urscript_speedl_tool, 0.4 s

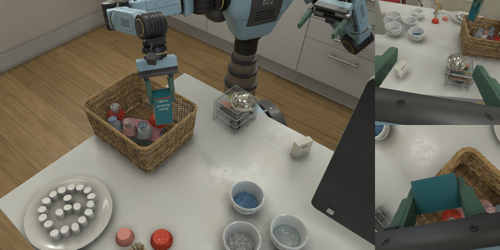R -76 648 752, 11 91 -41, -97 1 -24, 51. L 425 567 1007, -63 34 -70, -72 8 69, 110. Camera 913, 0 71 70, 100 0 0

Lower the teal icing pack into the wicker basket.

speedl(in_tool([-0.024, 0.114, 0.010, -0.03, 0.01, 0.04]), a=5) # right
rq_move(140) # right
speedl(in_tool([0.000, 0.000, 0.000, 0.00, 0.00, 0.00]), a=5) # left
rq_move(0) # left
